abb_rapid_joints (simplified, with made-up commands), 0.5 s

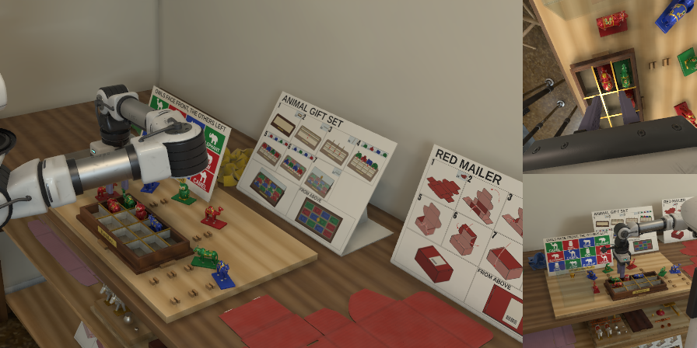R joints 26 99 -91 115 -82 85 -1, 621 235 116, 0 1 -100, 100 -1 0, 31. Torso joints 606. Base. Camera -77 -1132 913, 58 68 -44, 78 -62 5
MoveAbsJ [26.0,99.3,-90.9,114.6,-81.8,85.0,-1.1], v10, fine, tool0;
g_MoveTo 30.8;
Set_torso [606.1];
Set_base [0.0,0.0,0.0];

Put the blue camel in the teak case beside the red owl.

MoveAbsJ [45.9,98.9,-89.5,119.9,-81.8,85.8,-10.9], v300, fine, tool0;
